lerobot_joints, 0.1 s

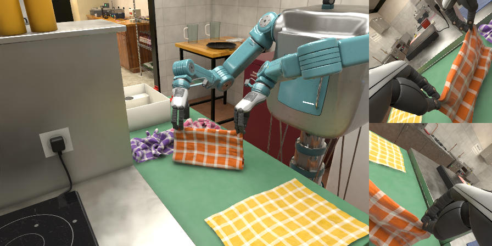R joints 38 24 -20 95 50 -74 -20, 555 -164 141, 11 11 -99, 70 69 15, 0, tips 13 44 122, 21 50 124, 4 54 125. L joints 96 -2 -114 114 46 -101 134, 395 -19 141, 16 4 -99, -96 -23 -16, 0, tips 15 -40 125, 21 -53 126, 3 -45 124. Torso joints 355. Base. Camera 1006 643 601, -45 -78 -44, -86 51 -3
{"right_j1.pos": 37.5, "right_j2.pos": 23.7, "right_j3.pos": -19.7, "right_j4.pos": 95.0, "right_j5.pos": 50.3, "right_j6.pos": -74.1, "right_j7.pos": -20.3, "right_grip.pos": 0, "right_thumb_x.pos": 13.1, "right_thumb_y.pos": 44.1, "right_thumb_z.pos": 122.4, "right_index_x.pos": 21.0, "right_index_y.pos": 50.4, "right_index_z.pos": 124.0, "right_middle_x.pos": 3.6, "right_middle_y.pos": 53.8, "right_middle_z.pos": 124.6, "left_j1.pos": 95.5, "left_j2.pos": -1.8, "left_j3.pos": -113.7, "left_j4.pos": 113.9, "left_j5.pos": 46.3, "left_j6.pos": -100.8, "left_j7.pos": 134.2, "left_grip.pos": 0, "left_thumb_x.pos": 14.9, "left_thumb_y.pos": -40.1, "left_thumb_z.pos": 124.9, "left_index_x.pos": 21.1, "left_index_y.pos": -52.8, "left_index_z.pos": 126.1, "left_middle_x.pos": 2.8, "left_middle_y.pos": -45.4, "left_middle_z.pos": 124.1, "t1.pos": 354.6, "forward.pos": 0.0, "left.pos": 0.0, "turn_left.pos": 0.0}

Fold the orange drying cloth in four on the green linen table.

{"right_j1.pos": 37.3, "right_j2.pos": 23.1, "right_j3.pos": -20.4, "right_j4.pos": 93.0, "right_j5.pos": 49.6, "right_j6.pos": -72.6, "right_j7.pos": -21.4, "right_grip.pos": 0, "right_thumb_x.pos": 18.9, "right_thumb_y.pos": 70.5, "right_thumb_z.pos": 108.4, "right_index_x.pos": 19.0, "right_index_y.pos": 33.6, "right_index_z.pos": 115.2, "right_middle_x.pos": 4.5, "right_middle_y.pos": 43.7, "right_middle_z.pos": 119.4, "left_j1.pos": 93.3, "left_j2.pos": -1.4, "left_j3.pos": -114.1, "left_j4.pos": 112.0, "left_j5.pos": 45.4, "left_j6.pos": -100.2, "left_j7.pos": 134.2, "left_grip.pos": 0, "left_thumb_x.pos": 19.8, "left_thumb_y.pos": -75.6, "left_thumb_z.pos": 106.3, "left_index_x.pos": 18.9, "left_index_y.pos": -28.1, "left_index_z.pos": 113.7, "left_middle_x.pos": 5.6, "left_middle_y.pos": -37.3, "left_middle_z.pos": 119.2, "t1.pos": 354.1, "forward.pos": -0.2, "left.pos": -0.2, "turn_left.pos": 0.0}
